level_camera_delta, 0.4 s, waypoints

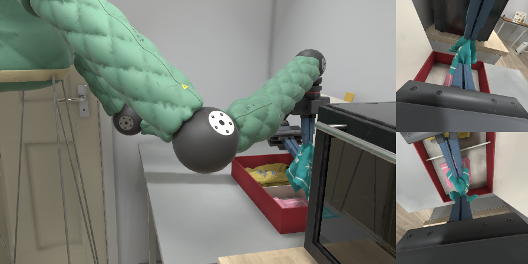R 315 279 962, 3 99 -14, 98 0 22, 2. L 305 340 1012, 21 34 -92, -98 0 -22, 2. Base. Camera 506, 0 26 97, 100 -1 0

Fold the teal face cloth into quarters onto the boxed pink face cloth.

R500499500500500500501 L500501500500501500540 B500500500
